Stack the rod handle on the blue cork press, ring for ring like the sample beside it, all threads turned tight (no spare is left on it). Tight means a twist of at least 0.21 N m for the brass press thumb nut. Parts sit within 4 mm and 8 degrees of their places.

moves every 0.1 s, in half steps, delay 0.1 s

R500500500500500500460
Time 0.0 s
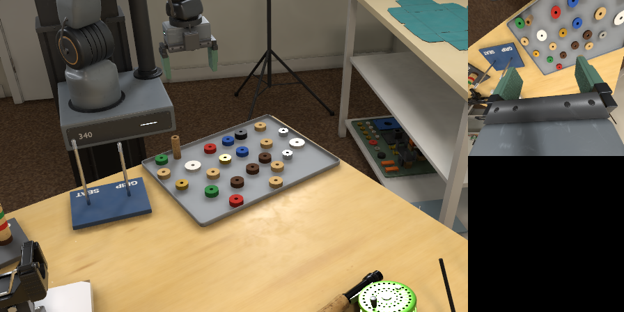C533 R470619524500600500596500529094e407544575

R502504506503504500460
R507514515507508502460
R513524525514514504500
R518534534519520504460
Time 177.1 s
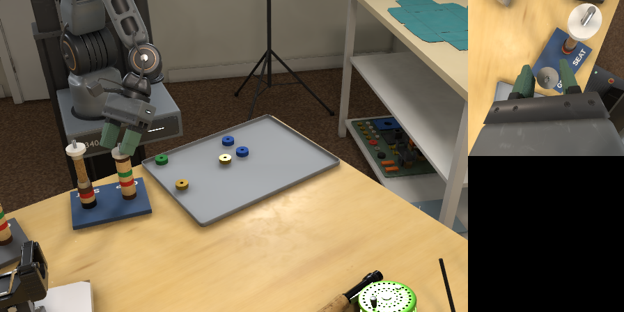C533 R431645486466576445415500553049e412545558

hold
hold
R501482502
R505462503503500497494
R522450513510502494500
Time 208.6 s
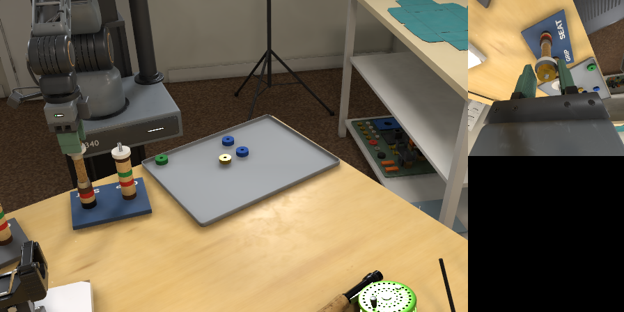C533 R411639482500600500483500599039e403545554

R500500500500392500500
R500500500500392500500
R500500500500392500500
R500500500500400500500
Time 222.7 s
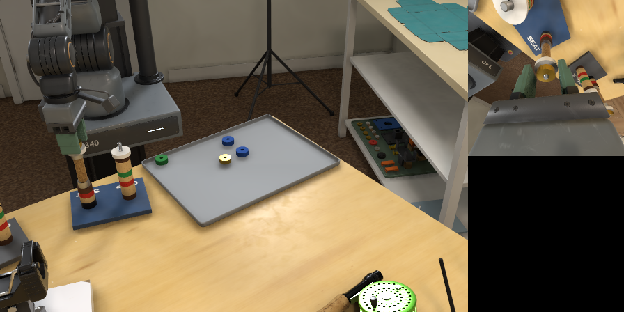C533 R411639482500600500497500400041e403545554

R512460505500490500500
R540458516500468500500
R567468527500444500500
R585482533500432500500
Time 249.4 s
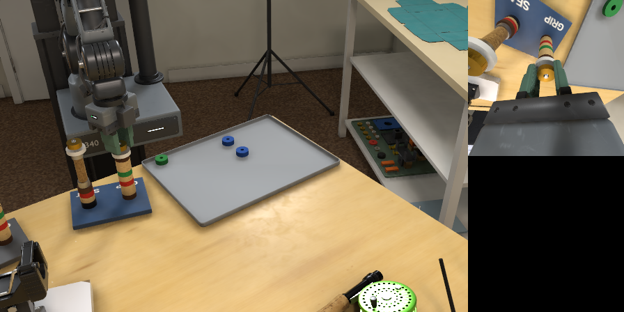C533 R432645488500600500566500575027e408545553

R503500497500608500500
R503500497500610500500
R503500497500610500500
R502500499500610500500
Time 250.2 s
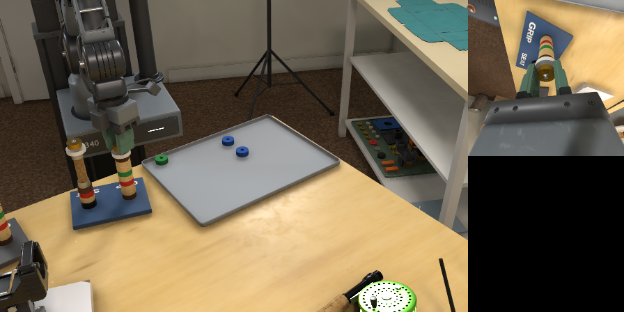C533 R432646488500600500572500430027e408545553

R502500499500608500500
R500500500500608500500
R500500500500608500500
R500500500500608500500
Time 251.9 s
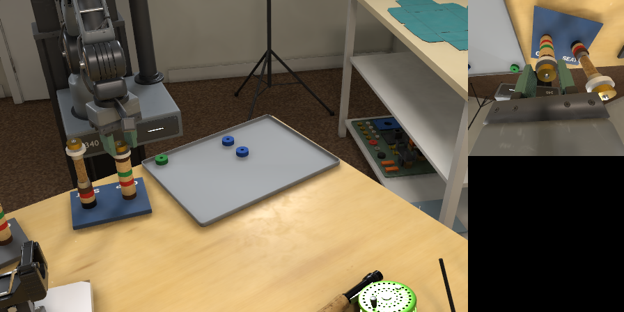C533 R433646488500600500422500438039e409545553

R499500498500456500500
R500500500500416500500
R500500500500396500500
R500500500500392500500
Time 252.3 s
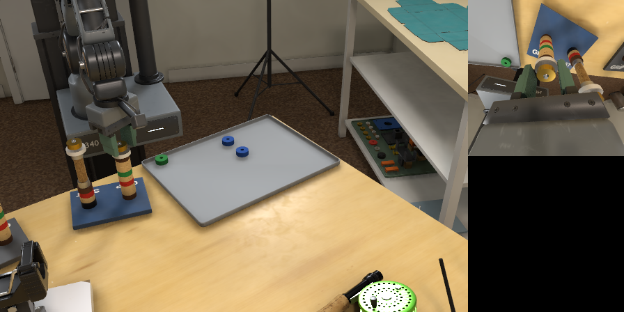C533 R432646488500600500445500416039e409545553

R500500500500392500500
R500500500500392500500
R500500500500392500500
R500500500500392500500
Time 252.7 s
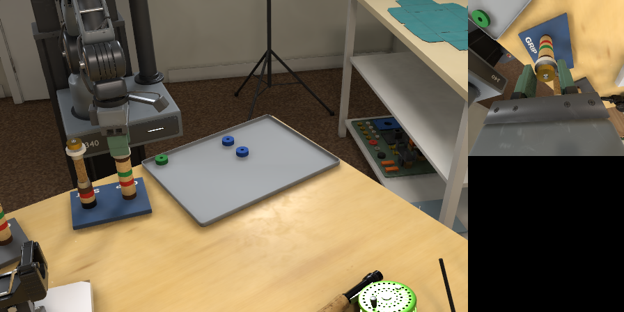C533 R433646488500600500523500403039e409545553

R500500500500392500500
R500500500500392500500
R500500500500392500500
R500500500500392500500
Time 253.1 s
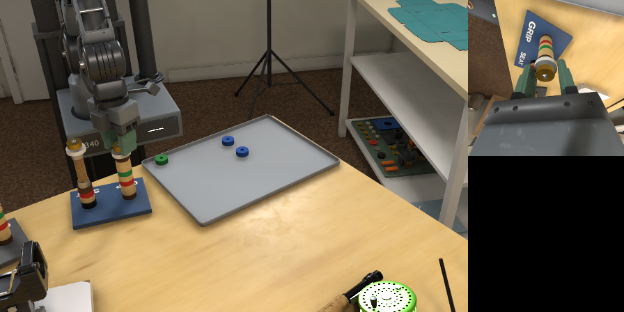C533 R433646488500600500586500449039e409545553

R500500500500392500500
R500500500500392500500
R500500500500392500500
R500500500500392500500
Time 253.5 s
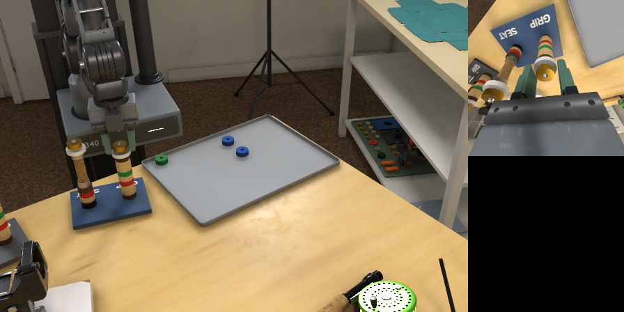C533 R433646488500600500596500527039e408545553

R500500500500392500500
R500500500500392500500
R500498500500392500500
R499498498500392500500
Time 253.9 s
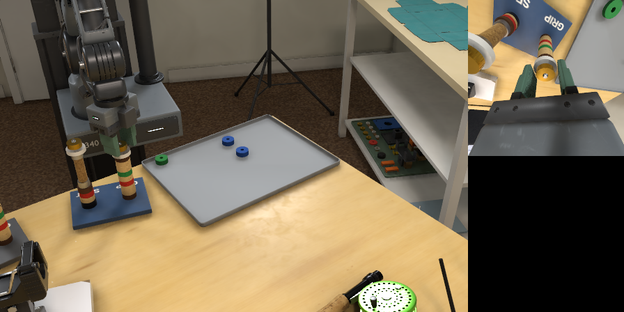C533 R433646488500600500547500588039e408545553

R499500498500392500500
R500502500498392501500
R501500502498392501500
R500500503500392500500
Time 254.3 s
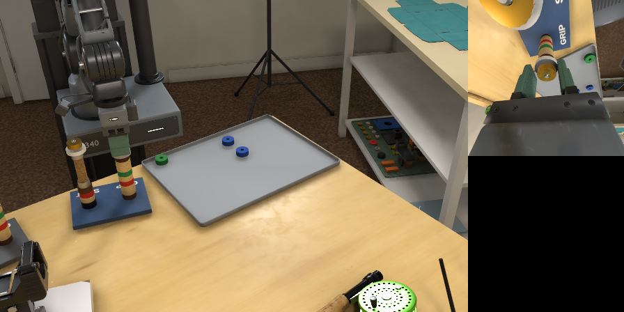C533 R432646488500600500468500595039e409546553

R500500500500392500500
R499500498500394500500
R500500500500392500500
R500500500500400500500
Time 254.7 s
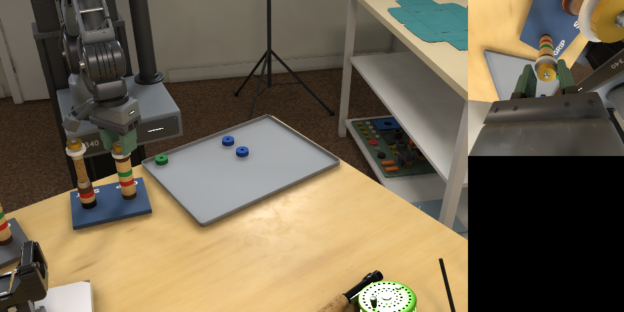C533 R432646488500600500410500543039e409545553

R500500500500438500500
R500498500500476500500
hold
R500500500500500500494
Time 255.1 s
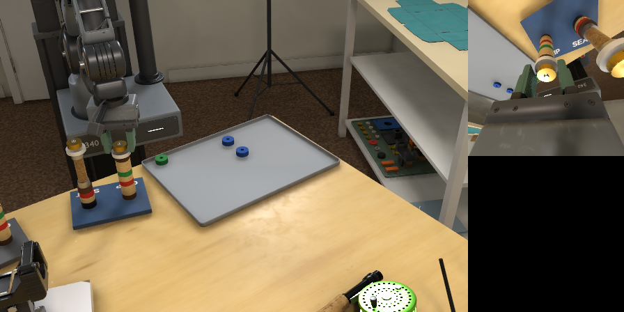C533 R432646488500600500400500496039e409545553

hold
hold
hold
hold
R500500500500500500494
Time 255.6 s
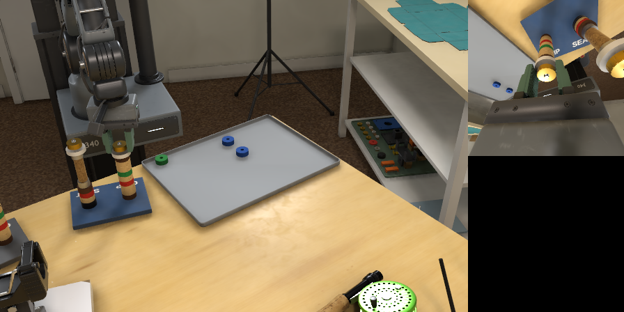C533 R432646488500600500400500495033e409545553

hold
R502500499500500500494
hold
R502500499500500500494
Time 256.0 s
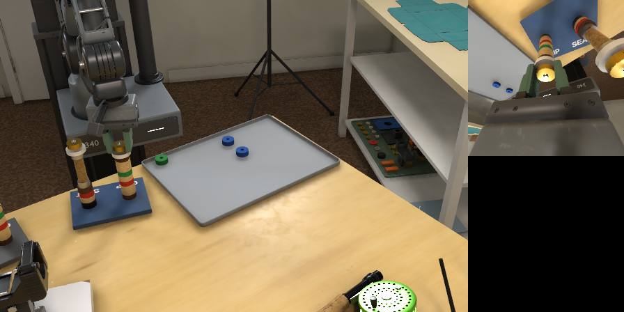C533 R432646488500600500400500496028e409545553

R502500499500508500500
R502500499500546500500
R501500502500586500500
R501500502500604500504
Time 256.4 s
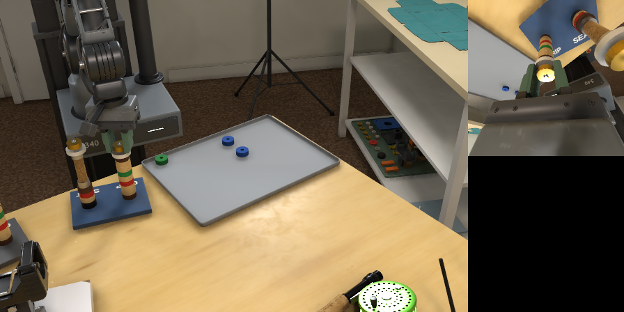C533 R432646488500600500402500518027e409546553

R501500502500608500500
R503500500500610500500
R503500500500610500500
R503500500500610500500
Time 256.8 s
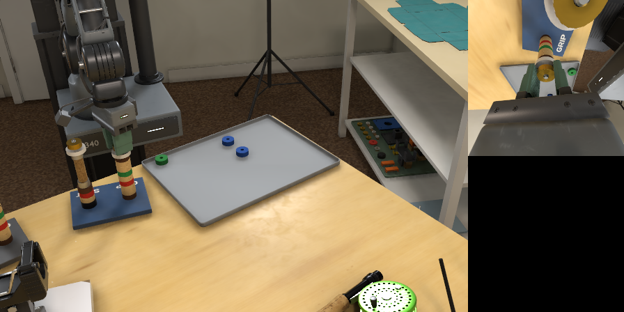C533 R432646488500600500445500583027e409546553

R503500500500610500500
R503500500500608500500
R503500500500608500500
R503500500500610500500
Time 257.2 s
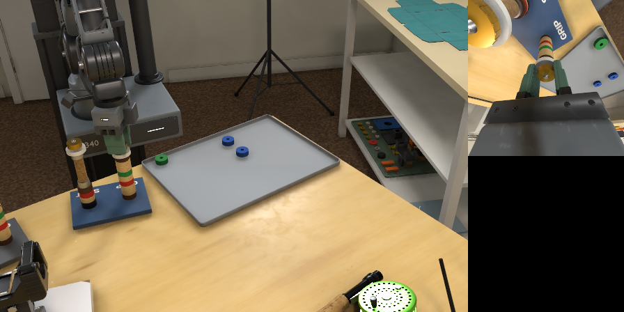C533 R432646488500600500521500598027e408545553

R504500499500610500500
R503500497500610500500
R503500497500610500500
R503500497500610500500
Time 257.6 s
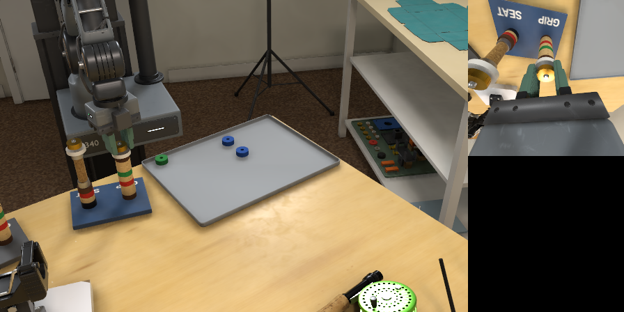C533 R432646488500600500586500552027e408545553

R503500497500608500500
R502500499500608500500
R502500499500610500500
R502500499500610500500
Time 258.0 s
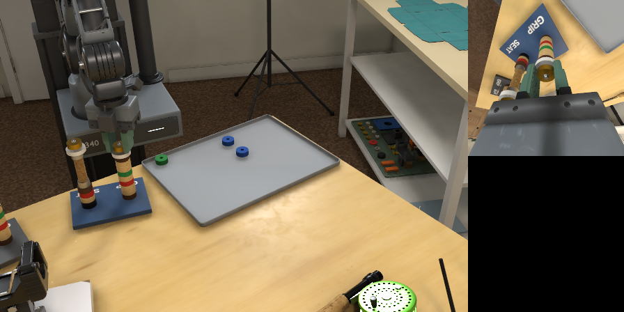C533 R432646488500600500597500474027e408545553

R502500499500608500500
R502500499500608500500
R502500499500608500500
R502500499500608500500
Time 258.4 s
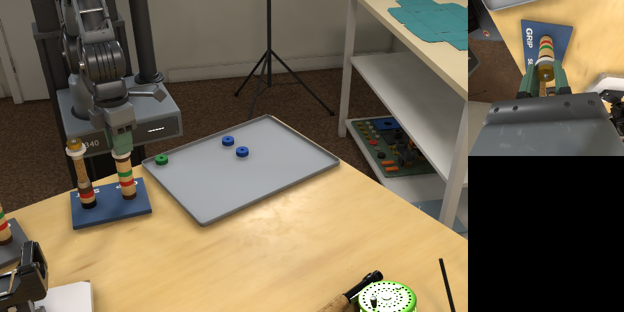C533 R432646488500600500547500412027e408545553

R500500500500608500500
R500500500500608500500
R500500500500608500500
R500500500502608499500
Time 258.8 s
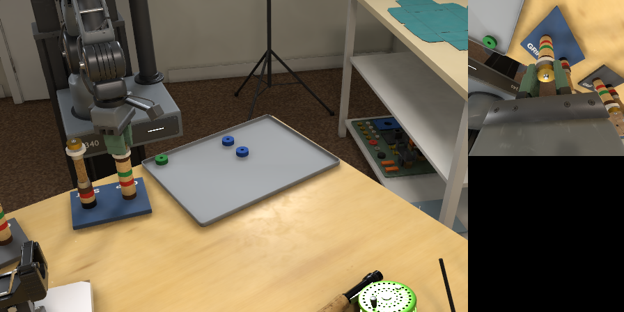C533 R432646488500600500469500405027e409545553

R500500500502602499500
R500500500500564500500
hold
R500500500500504500500
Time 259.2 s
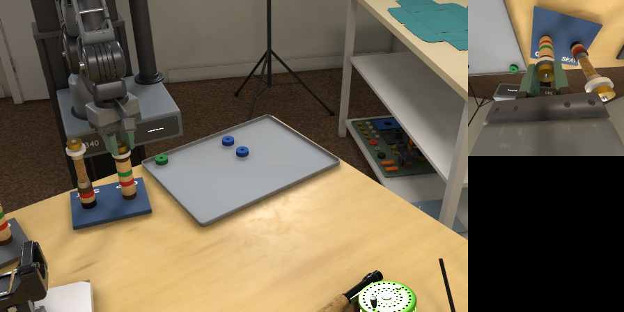C533 R432646488500600500422500438027e409546553

hold
hold
R501500502500500500512
hold
hold
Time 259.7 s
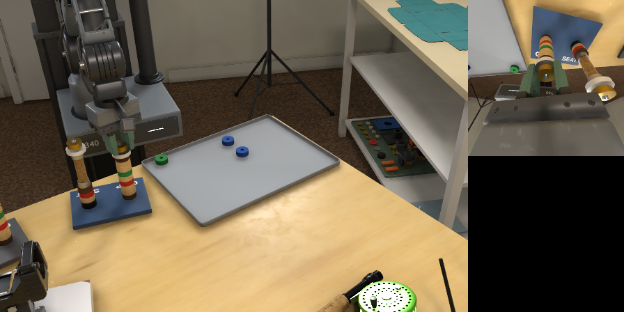C533 R432646488500600500421500438027e409546553

R500500500
R499500498500492500500
R500500500500454500500
R500500500500412500500
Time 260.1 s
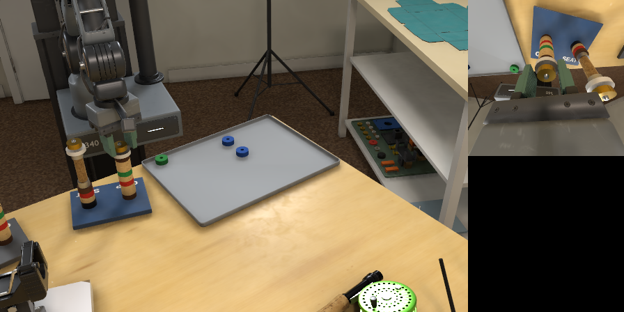C533 R432646488500600500423500436039e409546553

R500500500500394500500
R500500500500390500500
R500500500500390500500
R500498500500390500500
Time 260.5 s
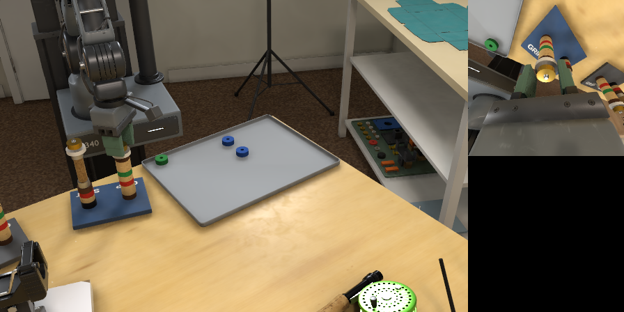C533 R433646488500600500484500401039e409545553

R500498500500390500500
R500500500500390500500
R500500500500390500500
R500500500500390500500
